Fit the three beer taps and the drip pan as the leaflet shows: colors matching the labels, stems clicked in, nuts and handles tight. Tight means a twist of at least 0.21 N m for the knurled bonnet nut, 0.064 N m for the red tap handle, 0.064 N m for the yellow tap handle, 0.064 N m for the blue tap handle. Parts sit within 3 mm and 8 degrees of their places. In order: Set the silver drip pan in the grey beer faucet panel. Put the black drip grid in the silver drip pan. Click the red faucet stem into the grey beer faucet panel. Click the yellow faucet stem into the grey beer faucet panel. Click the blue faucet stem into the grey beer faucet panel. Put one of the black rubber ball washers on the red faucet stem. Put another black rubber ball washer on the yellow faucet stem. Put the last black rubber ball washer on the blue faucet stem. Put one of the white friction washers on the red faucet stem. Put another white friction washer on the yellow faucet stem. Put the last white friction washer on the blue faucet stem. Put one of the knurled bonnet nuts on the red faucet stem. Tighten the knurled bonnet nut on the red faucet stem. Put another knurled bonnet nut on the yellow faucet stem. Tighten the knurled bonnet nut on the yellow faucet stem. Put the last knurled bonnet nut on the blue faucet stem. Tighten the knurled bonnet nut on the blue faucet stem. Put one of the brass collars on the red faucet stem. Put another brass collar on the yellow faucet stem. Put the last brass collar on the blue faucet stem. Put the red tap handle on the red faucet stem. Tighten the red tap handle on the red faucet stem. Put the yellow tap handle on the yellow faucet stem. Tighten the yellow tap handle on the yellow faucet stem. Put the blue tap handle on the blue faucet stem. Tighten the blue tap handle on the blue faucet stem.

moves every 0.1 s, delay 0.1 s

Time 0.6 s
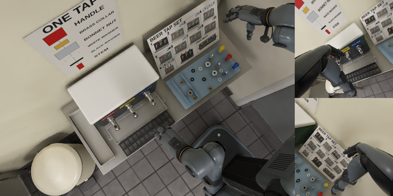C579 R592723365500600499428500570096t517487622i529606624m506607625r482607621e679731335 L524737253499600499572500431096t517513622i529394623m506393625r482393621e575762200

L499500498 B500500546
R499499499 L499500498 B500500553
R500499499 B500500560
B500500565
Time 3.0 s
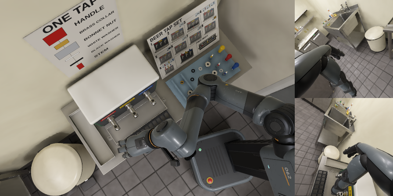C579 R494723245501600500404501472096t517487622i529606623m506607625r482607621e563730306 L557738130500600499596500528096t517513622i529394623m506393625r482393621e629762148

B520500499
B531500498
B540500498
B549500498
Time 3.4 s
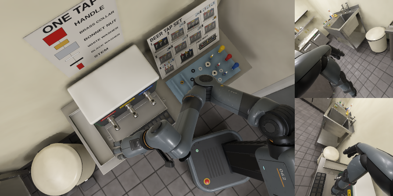C579 R487722244500600500404500472096t517487622i529606623m506607625r482607621e556731304 L550737129500600499596500528096t517513622i529394623m506393625r482393621e621762146

B556500498
B561500498
B565500498
B567500498
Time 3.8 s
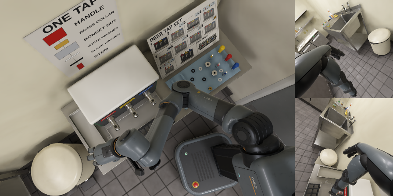C579 R464723238500600500404500473096t517487622i529606623m506607625r482607621e533731298 L527737122500600499596500527096t517513622i529394623m506393625r482393621e598762139

B567500498
B565500498
B562500498
B557500498
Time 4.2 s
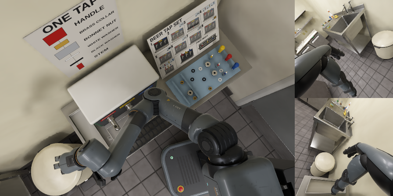C579 R435723230501600500404501473096t517487622i529606623m506607625r482607621e506731290 L497738115501600499596500527096t517513622i529394623m506393625r482393621e570762131

B550500498
B542500499
B533500499
B523500500
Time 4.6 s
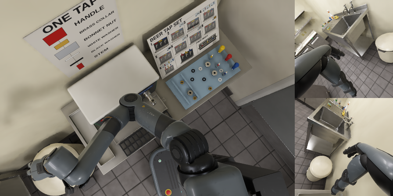C579 R413723225501600500404501474096t517487622i529606623m506607625r482607621e485731285 L475738109501600499596499526096t517513622i529394623m506393625r482393621e548762126

B512500500
B504500498
B500500492
B499500483
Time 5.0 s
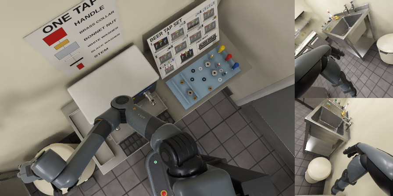C579 R407723224501600500403501474096t517487622i529606623m506607625r482607621e479731283 L469738108501600499597499526096t517513622i529394623m506393625r482393621e541762124

B499500474
B500500465
R499501502 B500500457
L500500501 B500500449
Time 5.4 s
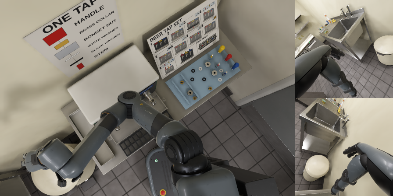C579 R411723235501600500402501481096t517487622i529606623m506607625r482607621e485731289 L464738114500600499598500519096t517513622i529394623m506393625r482393621e536762126

B500500442
R502499501 L501499501 B500500436
L500500501 B500500432
B500500427
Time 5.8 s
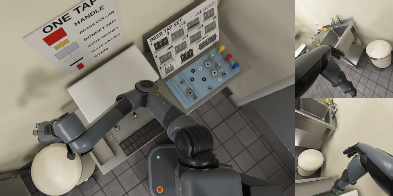C579 R420723260501600500400501498096t517487622i529606623m506607625r482607621e502731300 L451737132500600499600500502096t517513622i529394623m506393625r482393621e525762131

B500500423
B500500419
R501499501 L501499501 B500500418
B500500417
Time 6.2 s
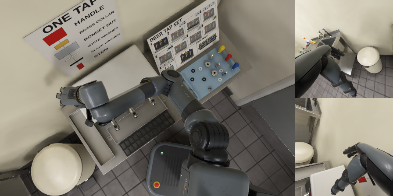C579 R438723290501600500402501521096t517487622i529606623m506607625r482607621e528731311 L439738159500600499598500479096t517513622i529394623m506393625r482393621e511762141

B500500418
B500500419
B500500421
B500500424
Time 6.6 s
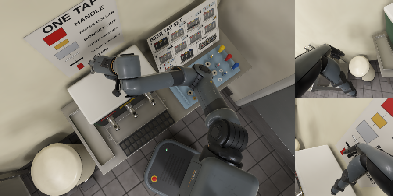C579 R465723318500600499410501544096t517487622i529606623m506607625r482607621e557731316 L434738190500600499590500456096t517513622i529394623m506393625r482393621e498762155

B500500428
R500500499 B500500434
B500500440
L499500499 B500500447
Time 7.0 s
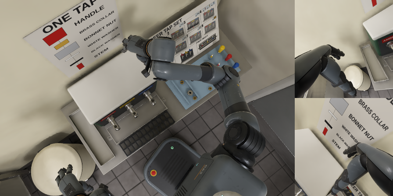C579 R494723336500600499422501563096t517487622i529606623m506607625r482607621e583731314 L436737218500600499578500438096t517513622i529394623m506393625r482393621e491762169

B500500454
R499499499 B500500462
L500500499 B500500470
R499500499 B500500478
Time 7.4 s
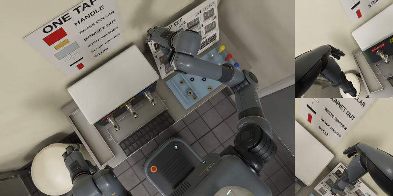C579 R514723344500600499432500573096t517487622i529606623m506607625r482607621e599731309 L440737236500600499568500427096t517513622i529394623m506393625r482393621e488762180

B500500487
R498500499 L499500498
hold
hold
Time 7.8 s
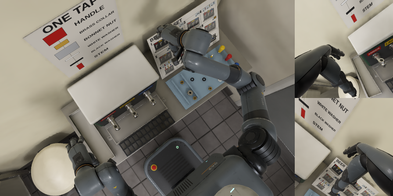C579 R521723346500600499435500576096t517487622i529606623m506607625r482607621e604731307 L442737241499600499565500424096t517513622i529394623m506393625r482393621e487762183

hold
hold
hold
R500503500e500503500 L500503500e500503500
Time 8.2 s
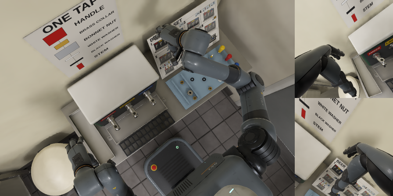C579 R520723346500600499435501576096t517487622i529606623m506607625r482607621e604731307 L442738240500600499565500424096t517513622i529394623m506393625r482393621e487762183

R500510500e500510500 L500510500e500510500
R500518500e500518500 L500518500e500518500
R500524500e501523499 L500524500e502522498
R500526500e502523498 L500526500e503523496
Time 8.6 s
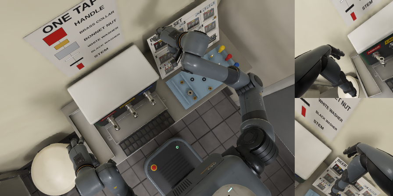C579 R520727346500600499435501576096t517487622i529606623m506607625r482607621e604735307 L442742240500600499565500424096t517513622i529394623m506393625r482393621e487766182

R500524500e501522499 L500524500e503522497
R500520499e500521500 L500520500e500520500
R500519499e500520500 L500519500e499520501
R500517500e499519501 L500517500e498520503
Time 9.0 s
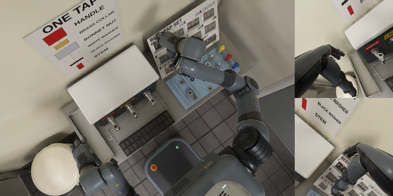C579 R520738346500600499435500576096t517487622i529606623m506607625r482607621e604745307 L442753240499600499565500424096t517513622i529394623m506393625r482393621e488776181

R500511500e498515503 L500511500e495516505
hold
hold
hold
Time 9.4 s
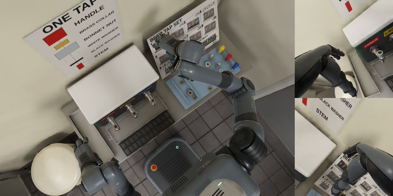C579 R520743346500600499435501576096t517487622i529606623m506607625r482607621e604751308 L442757241500600499565500424096t517513622i529394623m506393625r482393621e487782183

hold
hold
Rm500499500
Rm500488501r501494501
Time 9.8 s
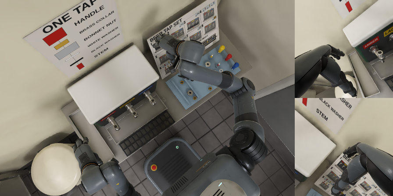C579 R520743345500600500435500576096t517487622i529606623m506607625r482607621e604750307 L442757240499600499565500424096t517513622i529394623m506393625r482393621e487782183

R500500500m500457489r503467498
Ri500499500m500442465r505439475
Rm500456456r504445454
Rm500480466r502470451
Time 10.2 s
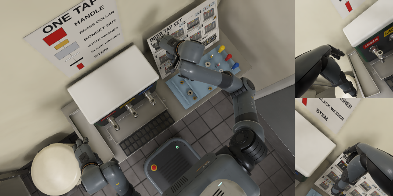C579 R520743346500600499435501576081t517487622i529605624m506564612r485570617e604750307 L442757240500600499565500424096t517513622i529394623m506393625r482393621e487782183

Rr500492473
Rm500498493
Rm500500495r500500495
R501503499501499500500t500505501i499490501m500500497 L499501500500501500500t500496501i500504501m500505500r500505500
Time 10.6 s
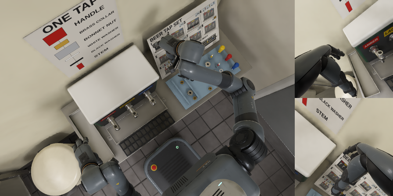C579 R520743346500600499435501576071t517487622i529605624m506544578r487540571e604750307 L442757241500600499565500424096t517513622i529394623m506393625r482393621e487782183

R503510496502496500500t500510502i499485502 L498504501501504500500t500490502i499510501m500511500r501511500e499500493
R507520491503493500500t500510501i499485501 L496507501501508500500t500490501i499511501m500512500r501512500e497500486
R510531487505489500500t500512500i500494500 L493510502502512500500t500488500i499512500m500512500r501512500e495499481
R512539483507486500500t500511500i500496500 L492512503503515500500t500489500i499512500m500512500r501512500e493499478
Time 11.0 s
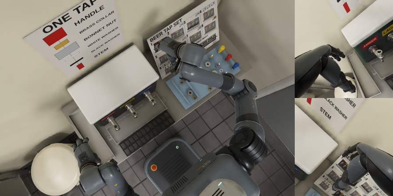C579 R521747344500600502431499572055t517496624i528591625m506544575r487540567e608753305 L441759241500600500560500420085t517504624i528404625m506403625r483403621e486782180

R514542482508485500500t500503500i500497500 L491513503503517499500t500488500i499511500m500512500r501512500e494499480
R514543481508484500500t500512500i499484499m500500498r500500498 L491514504503517499500t500486500i499512500m500512500r501512500e497499487
R513542481508484500500t500502500i500499500m500500499r500500501 L490514505503517500500t500488500i499512500m500512500r501512500e500499493
R512540481508484500500t500513500i499492500m500500498r500500499 L490514505504518500500t500489500i499510500m500510500r501507500e499499497
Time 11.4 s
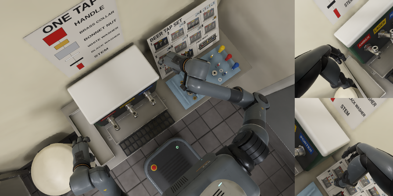C579 R527765336499599514416491554042t517505624i527583625m506544575r487540566e624760291 L437765243501600504539503408056t517490624i527418625m506418625r484418621e483781172

R511538481508484500500t500497500i501506500m500500501r500500501 L490514504504518500500t500498500m500505500r500505500
R509536481508484500500t500497500 L490515504503517500500t500498500m500503500r500503500
R508534481508484500500 L490514504503517500500t500501500m500501500
R507532482508484500500 L490514504503517499500t500495499i500503499m500502499
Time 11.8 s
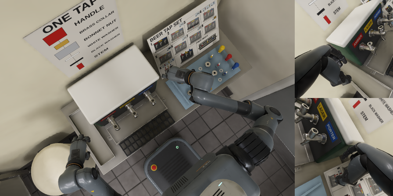C579 R531781328494597525406486531037t517509624i527583625m506544574r487540566e637761276 L433771245503600508513507401038t517482624i526428625m506427625r485426621e482781171

R507530482508484500500i500501500 L490515505503517499500t500499500i500501500m500501500
R506529481508484500500 L490515505503518500500t500497500i500502500m500501500
R505527481507484500500 L489514504503518500500t500492499i500504500m500502500
R504527478507485500500 L490514504502517500500t500499500i500499500m500499500
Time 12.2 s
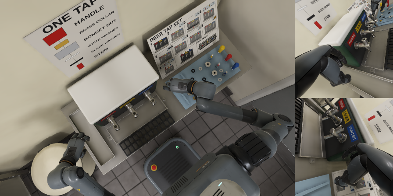C579 R534795321486593535401484505041t517507624i527585625m506544575r487540567e645757268 L428777247506599511486512402034t517479623i526429625m506428624r485427621e477779171

R502531470506487500500 L490514505502517500500m500499500e481490498
R498532462505489500500 L490515505503517500500e479488496
R492526456506489500500 L490515504503518500500e479488499
R486516454506488500500 L490515504503518499500e478486501
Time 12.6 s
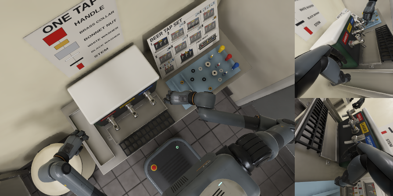C579 R534807308479589540403484484041t517507624i527585625m506544575r487540567e649755262 L424784250510599512461515409033t517478623i526429625m506428624r485427621e469775171

R481506454506488500500 L491514504503517499500e479485502
R477500454506488500500 L491514504503517500500e481485505
R475497454506487500500 L492515504503518500500e480484507
R473497456505488500500 L492516503502517500500e481484509
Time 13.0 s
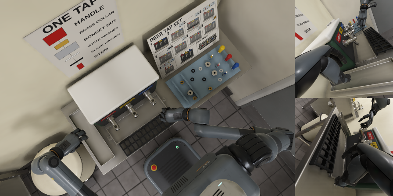C579 R526811288472585544407487465041t517507624i527585625m506544575r487540567e646761254 L420790251515598513438520424034t517478623i526428625m506428624r485427621e460768173

R470499458504490500500 L493518503502516500500e484485512
R468501461503492500500 L494522504502513500500e486486511
R467502466 L493530504501508500500e490489511
R470503473 L493532502
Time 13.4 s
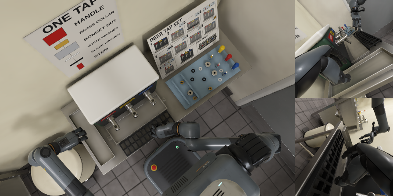C579 R512810270465582546414490451041t517507624i527585625m506544575r487540567e636770250 L417798253518597513422522442034t517478623i526428625m506428624r485427621e452761178

R478503481 L497526501
R487502489 L500517501
R495501496 L501507500
hold
